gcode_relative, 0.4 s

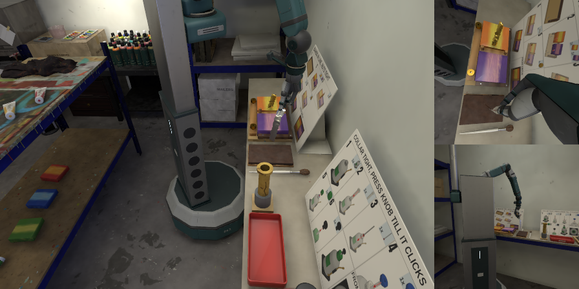R 183 -442 198, -56 -22 -80, 74 29 -60, 0, tips 15 40 124, 17 53 126, 6 43 72. Base. Camera -360 -1125 735, 29 72 -64, 91 -42 -6

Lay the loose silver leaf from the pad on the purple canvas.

G91 G1 X3.9 Y15.4 Z-2.1 A-0.1 B0.0 C11.0 S0.0
